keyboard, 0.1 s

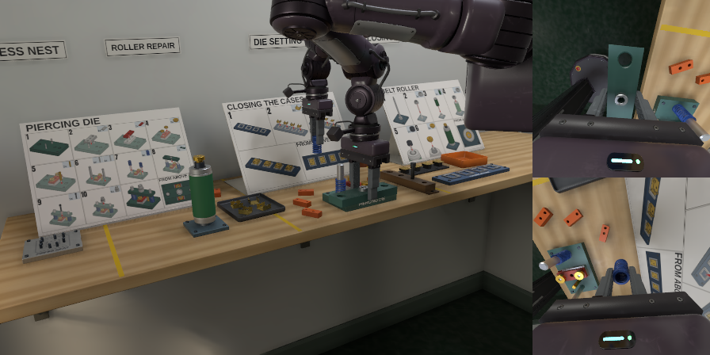R 140 247 1246, -1 100 0, -33 0 94, 27. L 205 306 913, 0 100 0, -47 0 88, 48. Base. Camera 399, -1 28 96, 100 5 0

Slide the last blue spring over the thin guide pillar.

R> x27 L> x10 B -2 -3 0.0
